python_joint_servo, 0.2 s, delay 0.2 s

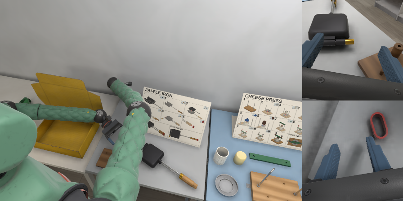R joints 75 -15 -109 40 -121 76 109, 939 238 39, 40 -35 -85, -66 -75 -1, 44. L joints 43 52 -75 110 -46 45 -103, 564 62 102, -25 -93 -27, -93 31 -20, 90. Torso joints 842. Base. Camera 45 -408 1136, 61 33 -72, 46 -89 -1
right.servo_j([1.302, -0.265, -1.905, 0.694, -2.119, 1.330, 1.907])
right.gripper.move(0.044)
left.servo_j([0.745, 0.903, -1.312, 1.918, -0.803, 0.793, -1.804])
left.gripper.move(0.090)
torso.move(0.842)
base.move(0.000, 0.000, 0.000)

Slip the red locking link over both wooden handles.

right.servo_j([1.369, -0.124, -1.906, 1.009, -2.134, 1.370, 1.971])
